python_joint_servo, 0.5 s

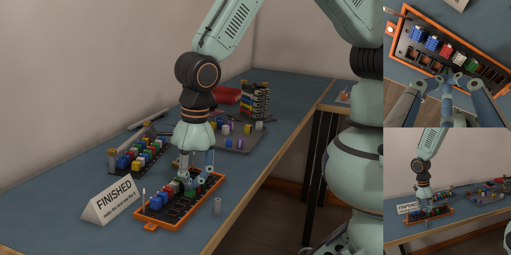R joints -50 38 104 -11 33 148, 302 385 49, 1 1 -100, 1 -100 -1, 0, tips 0 -6 147, 5 3 145, -5 3 145. Torso joints 275. Base. Camera -42 1104 465, 41 -85 -34, -89 -45 5
arm.servo_j([-0.865, 0.655, 1.814, -0.189, 0.576, 2.580])
arm.gripper.move(0.000)
arm.move_thumb(0.000, -0.006, 0.147)
arm.move_index(0.005, 0.003, 0.145)
arm.move_middle(-0.005, 0.003, 0.145)
torso.move(0.275)
base.move(0.000, 0.000, 0.000)

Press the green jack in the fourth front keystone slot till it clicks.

arm.servo_j([-0.812, 0.538, 1.882, -0.161, 0.625, 2.420])
arm.gripper.move(0.021)
arm.move_thumb(0.000, -0.021, 0.146)
arm.move_index(0.018, 0.010, 0.146)
arm.move_middle(-0.018, 0.010, 0.146)
